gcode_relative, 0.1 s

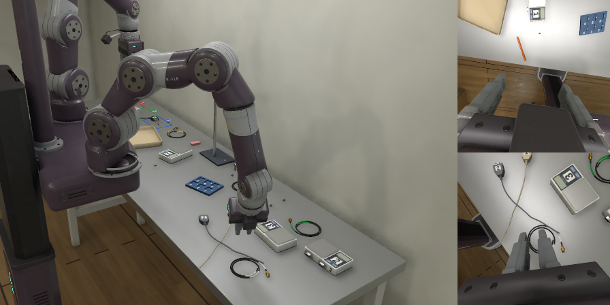R 332 -364 130, 21 43 -88, 90 -44 0, 19. L 315 320 375, 0 0 -100, 0 -100 0, 94. Base. Camera -267 -1168 819, 51 75 -43, 84 -55 3

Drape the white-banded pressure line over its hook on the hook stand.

T1 G91 G1 X-0.3 Y-12.8 Z-9.2 A1.1 B-0.8 C-4.4 S19.0
